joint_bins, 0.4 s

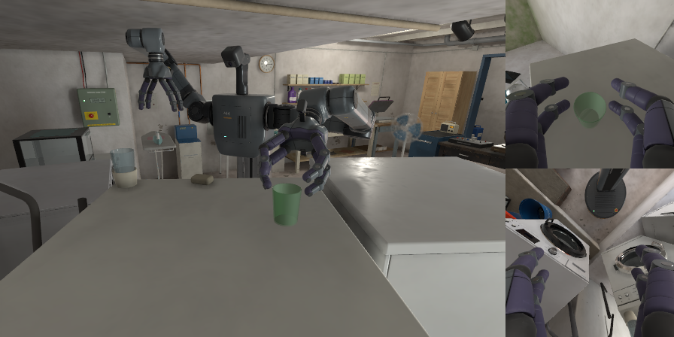R joints 16 136 15 116 -36 95 118, 379 -233 1539, 0 0 -100, 0 100 0, 151, tips 22 -87 176, 22 87 176, -22 87 176, -22 -87 176. L joints 86 75 -70 85 -103 47 -79, 820 453 1459, 87 -2 -50, -3 -100 0, 71, tips 22 45 176, 22 -45 176, -22 -46 176, -22 45 176. Torso joints 872. Camera 1338 590 1655, -88 -36 -31, -38 92 1

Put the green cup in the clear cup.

128 128 128 128 128 128 128 255 128 128 128 128 128 128 128 128 128 128 128 128 125 129 127 130 127 125 129 116 128 127 128 128 128 128 128 128 128 128 128 128 128
